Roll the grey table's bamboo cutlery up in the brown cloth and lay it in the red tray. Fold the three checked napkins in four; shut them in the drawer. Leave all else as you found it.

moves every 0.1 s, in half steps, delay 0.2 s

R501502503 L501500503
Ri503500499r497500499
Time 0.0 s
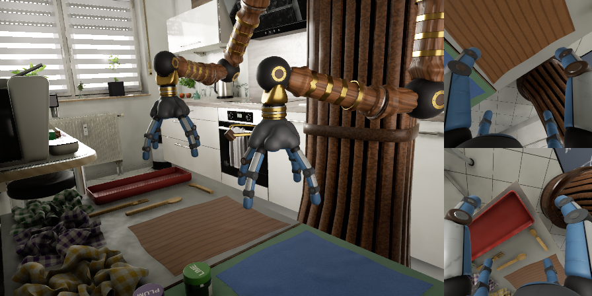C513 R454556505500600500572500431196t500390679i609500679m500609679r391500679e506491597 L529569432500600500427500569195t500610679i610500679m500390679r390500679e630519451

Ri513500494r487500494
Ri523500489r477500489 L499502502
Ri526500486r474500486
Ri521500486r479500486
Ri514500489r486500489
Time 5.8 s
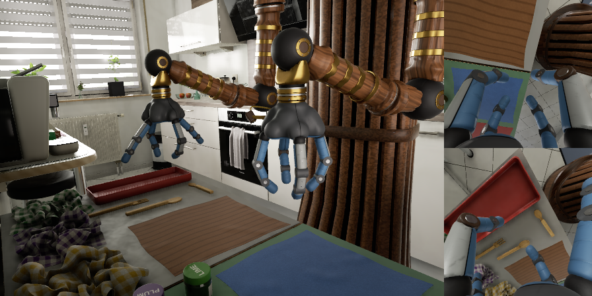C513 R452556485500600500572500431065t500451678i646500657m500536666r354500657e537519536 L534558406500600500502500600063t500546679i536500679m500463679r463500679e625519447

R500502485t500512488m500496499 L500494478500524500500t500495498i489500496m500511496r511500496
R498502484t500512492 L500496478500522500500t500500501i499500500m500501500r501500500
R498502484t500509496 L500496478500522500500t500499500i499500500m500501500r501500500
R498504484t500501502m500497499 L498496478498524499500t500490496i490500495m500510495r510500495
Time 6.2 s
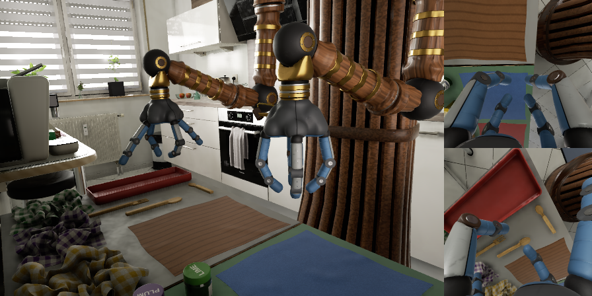C513 R451556481500600500573500431046t500464667i646500657m500529663r354500657e536519534 L534556401500600500518500598045t500534678i531500678m500469678r469500678e624519446

R497504486t500499500i495500504m500490494r505500504 L498496478498524499500t500499500i502500501m500499501r499500501
R497502486t500496499i501500500m500500501r499500500 L498496478500524500500t500499500i498500500m500502500r502500500
R498502484t500501498i501500499m500503501r499500499 L498496478500524500500t500495498i492500497m500508497r508500497
R498504484t500503499m500505503 L498496478500522500500t500501502i504500502m500496502r496500502
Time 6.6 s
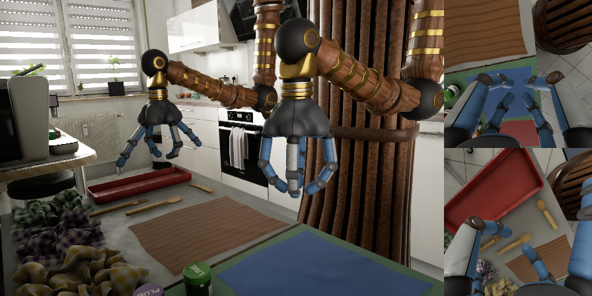C513 R451557477500600500572500431034t500470665i645500658m500524661r355500658e535519531 L534555395500600500536500593034t500529676i525500675m500475675r475500675e621518444

R499504487 L497496480500522500500t500503502
R499502487 L497496480498524499500
R498502484t500501500 L496496477497524501500m500496501r496500501
R498504484500502500500 L496496477499524502500
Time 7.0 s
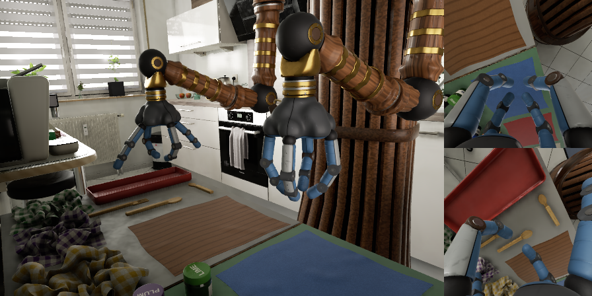C513 R450557473500600500572500431035t500472663i646500657m500526663r354500657e535519528 L534554390500600501552499585039t500531678i528500678m500472678r472500678e618518442

R497504486500504500500 L496496477500524500500
R497504486 L495496479498522499500
R499506487498504499500 L495498479498522499500
R499508487 L495498479500524500500
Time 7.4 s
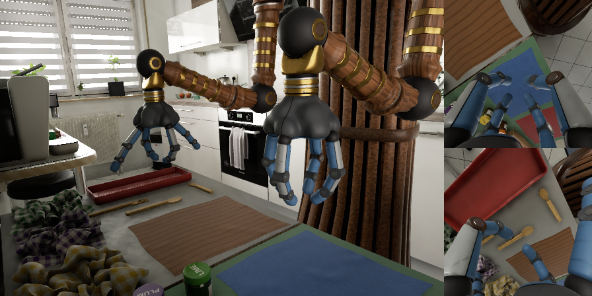C513 R450557469500600501571500430034t500473663i646500657m500526663r354500657e533518524 L533553383499600500569500572044t500532679i531500679m500468679r468500679e615517439

R499508487499504502500 L496496477500524500500
R499508487499504502500 L496496477500524500500
R497510486500504500500 L495498479500522500500
R497510486500504500500 L494498478498522499500
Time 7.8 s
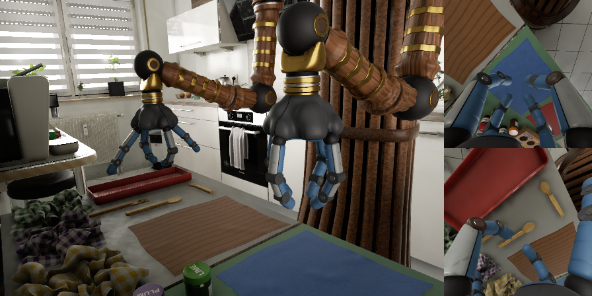C513 R449559465500600500569500428034t500473663i646500657m500526663r354500657e533518522 L532553378500600501580500560044t500532679i531500679m500468679r468500679e612517437

R497510486500504500500 L492496477498524499500
R499512487498504499500 L494496478500524500500
R499512487498504499500 L494498478499524502500
R499512487 L494498478497522501500
